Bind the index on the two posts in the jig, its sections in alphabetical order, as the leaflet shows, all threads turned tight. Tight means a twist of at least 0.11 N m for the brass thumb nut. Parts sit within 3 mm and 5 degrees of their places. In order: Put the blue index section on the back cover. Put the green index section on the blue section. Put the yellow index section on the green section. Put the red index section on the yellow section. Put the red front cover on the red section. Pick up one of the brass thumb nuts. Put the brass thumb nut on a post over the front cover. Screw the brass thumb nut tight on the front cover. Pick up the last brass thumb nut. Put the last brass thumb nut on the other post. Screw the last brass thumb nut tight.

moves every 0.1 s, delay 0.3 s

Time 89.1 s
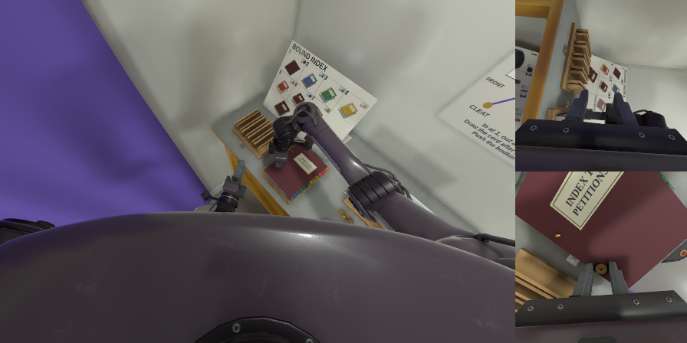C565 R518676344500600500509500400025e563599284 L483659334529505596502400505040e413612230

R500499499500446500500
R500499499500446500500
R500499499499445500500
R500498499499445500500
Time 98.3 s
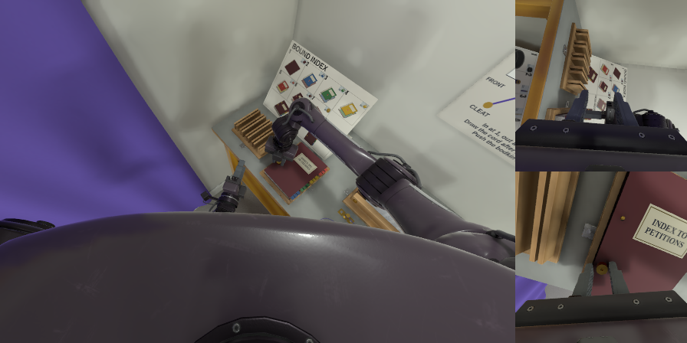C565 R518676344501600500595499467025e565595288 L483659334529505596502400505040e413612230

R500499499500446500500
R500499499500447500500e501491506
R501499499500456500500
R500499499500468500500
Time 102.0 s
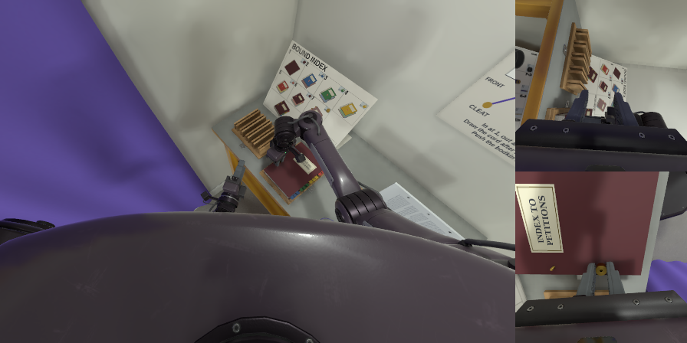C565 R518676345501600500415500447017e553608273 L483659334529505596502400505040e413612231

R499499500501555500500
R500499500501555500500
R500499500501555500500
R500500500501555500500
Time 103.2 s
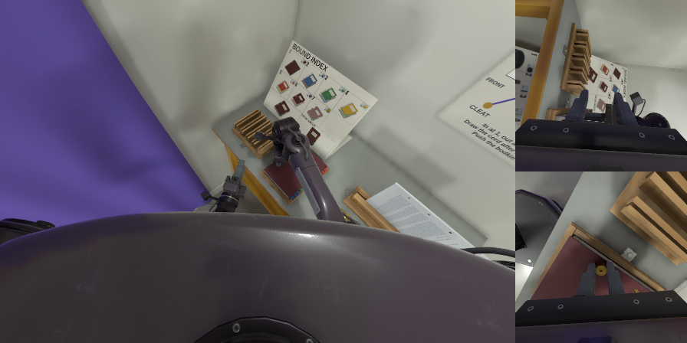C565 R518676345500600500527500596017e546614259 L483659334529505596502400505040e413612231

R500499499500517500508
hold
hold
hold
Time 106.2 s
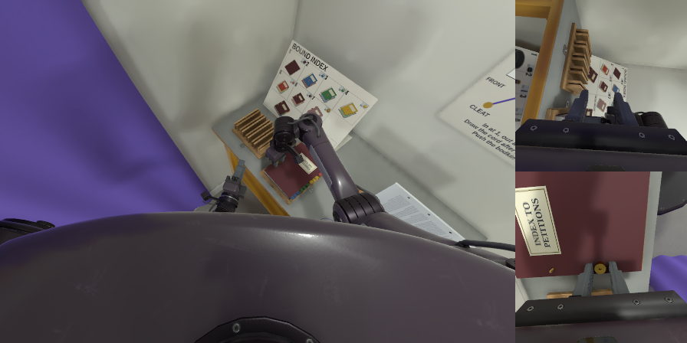C565 R518676344501600500438501422025e556606276 L483659334529505596502400505040e413612230

R500499499500447500500
R501499499500447500500
R500499499500446501500
R500499499500446501500
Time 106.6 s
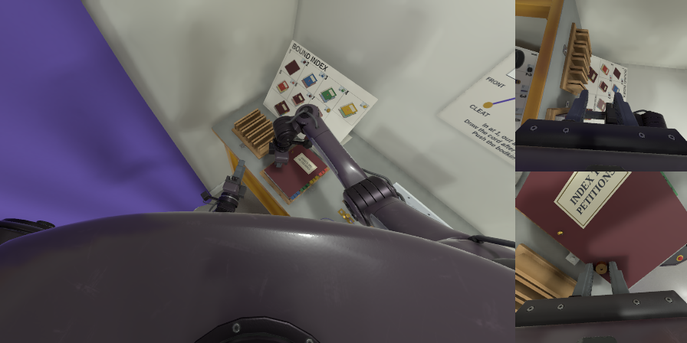C565 R518676344501600500515500401025e561600283 L483659334529505596502400505040e413612230

R500499499500446500500
R500499499500446500500
R500499499500446500500
R500499499500447500500
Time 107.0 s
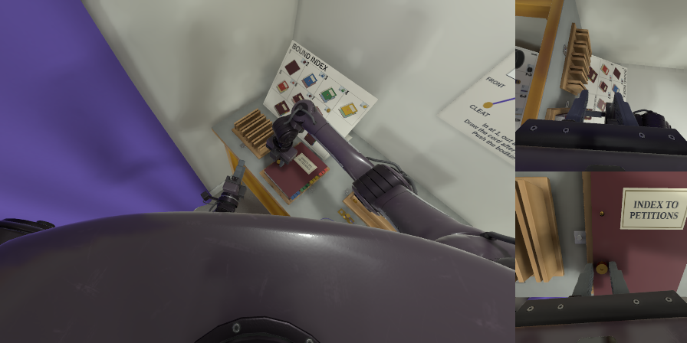C565 R518676344500600500583500444025e565596287 L483659334529505596502400505040e413612230

R500499499500448501500
R500499499500457501500
R501499499500468500500e499495504
R500499499500482500500
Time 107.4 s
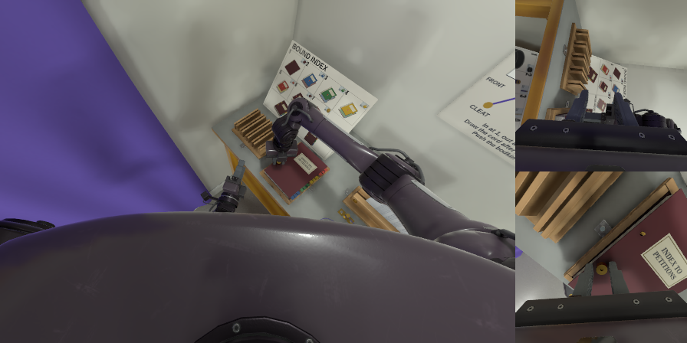C565 R518676344501600500597499522025e567591291 L483659334529505596502400505040e413612230

R500499499
hold
R501499499500501500475
hold
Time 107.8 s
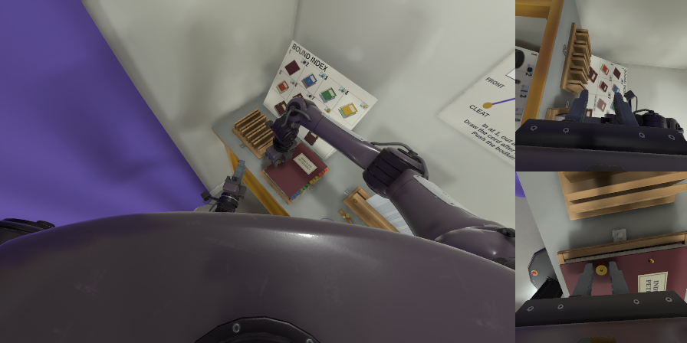C565 R518676344500600500581500559025e568590292 L483659334529505596502400505040e413612230

hold
hold
hold
hold
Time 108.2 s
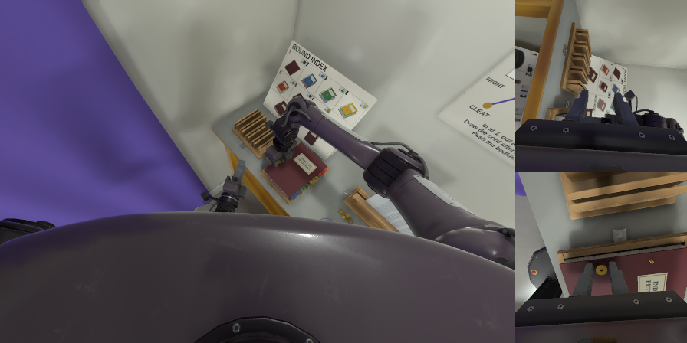C565 R518676344500600500581500558018e568590292 L483659334529505596502400505040e413612230

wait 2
R500500499500512500500
R500500499500526500500
R500500499500539500500
R499500499500549500500
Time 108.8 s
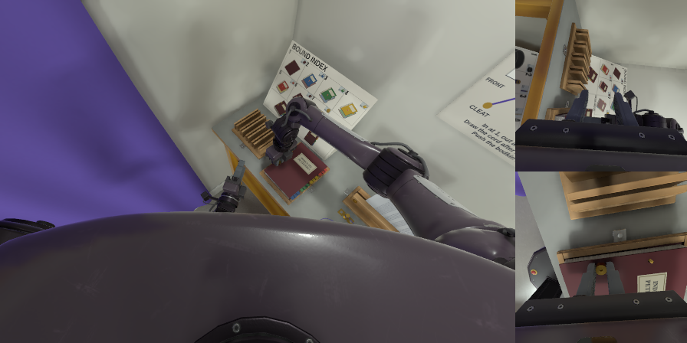C565 R518676344500600500585500552017e568590292 L483659334529505596502400505040e413612230

R499500499500554500500
R499500499500554500500
R499500499500554500500
R499500499500554500500e491512490
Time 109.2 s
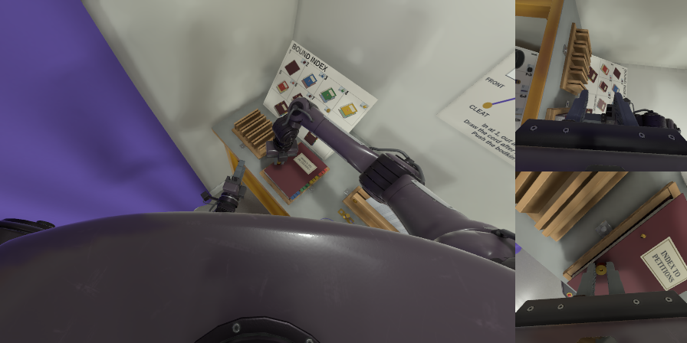C565 R518676345500600500599500486017e566594289 L483659334529505596502400505040e413612230

R499500499500555500500
R499500499500555500500
R499499499500554500500
R499499499500554500500
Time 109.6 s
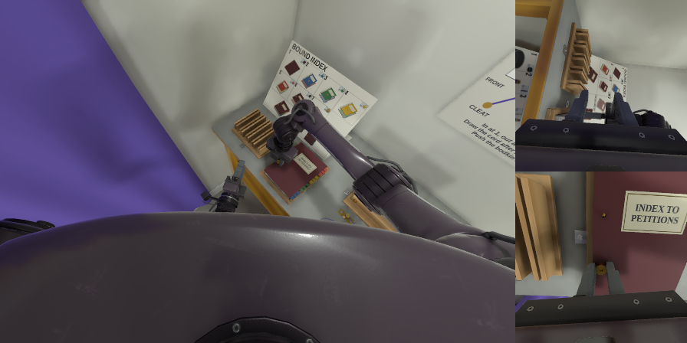C565 R518676345500600500557500418017e563599285 L483659334529505596502400505040e413612231

R498499499500555500500
R498500499500555500500
R499500500500554500500e485512485
R499499500501554500500
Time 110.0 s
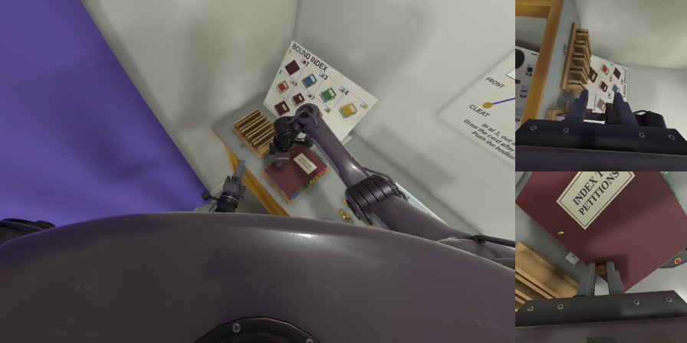C565 R518676344500600500478500402017e559603280 L483659334529505596502400505040e413612230

R499500499501555500500
R499500499500554500500
R499500500500554500500
R499500500501555500500
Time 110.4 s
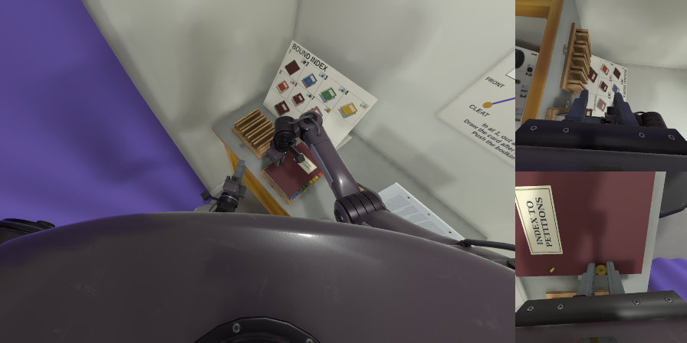C565 R518676345501600500413500450017e553608273 L483659334529505596502400505040e413612231

R499500500501555500500
R500500499500554501500
R500500499500554501500
R500500499501554500500
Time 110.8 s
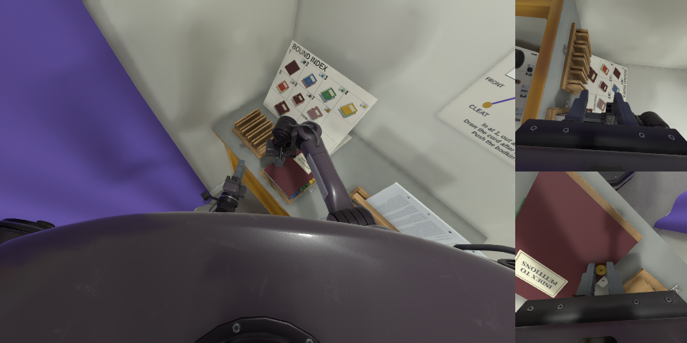C565 R518676345501600500405501530017e549612266 L483659335529505596502400505040e413612231

R500500499501554500500
R500500499500554500500
R500500499500555500500
R500499499501555500500
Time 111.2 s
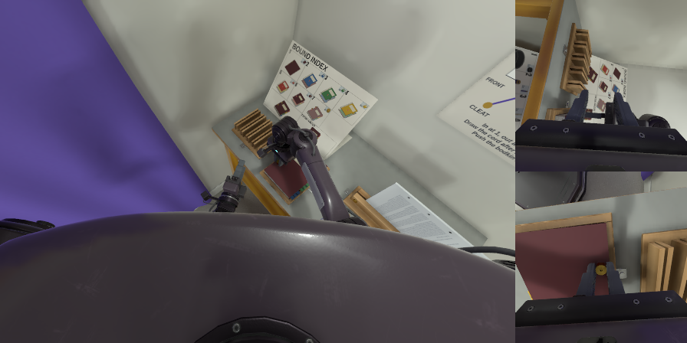C565 R518676345500600500457500590017e547614260 L483659334529505596502400505040e413612231

R500499499501554500500
R500499499500552500500
R500499499500543500500
R500499498500532500500
